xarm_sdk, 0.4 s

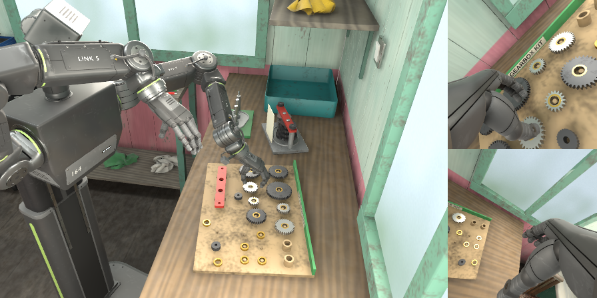R 425 7 416, 0 0 -100, 100 0 0, 81, tips 13 -10 103, 18 89 104, 3 90 105, -11 90 102, -24 88 86. L 490 323 76, 0 0 -100, -95 -30 0, 44, tips 13 -11 104, 20 -67 105, 6 -67 105, -9 -34 56, -18 -33 50. Base. Camera 836 -567 883, -38 73 -57, 89 46 0
right.set_servo_cartesian([424.9, 7.3, 415.9, -179.9, 0.1, 90.0])
right.set_gripper_position(850)
right.move_thumb(12.5, -10.4, 103.3)
right.move_index(17.8, 89.0, 104.3)
right.move_middle(3.3, 89.6, 105.3)
right.move_ring(-10.6, 89.9, 102.2)
right.move_little(-23.7, 87.8, 85.8)
left.set_servo_cartesian([490.0, 322.9, 76.1, 179.8, 0.1, -72.4])
left.set_gripper_position(464)
left.move_thumb(12.5, -10.8, 104.2)
left.move_index(19.6, -67.5, 105.4)
left.move_middle(5.7, -67.3, 105.3)
left.move_ring(-8.5, -33.9, 55.7)
left.move_little(-17.7, -33.3, 49.7)
base.move(0.0, 0.0, 0.0)

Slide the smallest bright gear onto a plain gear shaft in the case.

right.set_servo_cartesian([424.6, 7.7, 416.3, -179.9, 0.1, 90.0])
left.set_servo_cartesian([509.3, 292.0, 68.9, 179.8, -0.3, -72.5])
left.move_thumb(12.6, -10.3, 104.0)
left.move_index(19.5, -67.6, 105.4)
left.move_middle(5.6, -67.0, 105.3)
left.move_little(-17.5, -33.3, 49.9)
base.move(0.1, 0.0, 0.0)
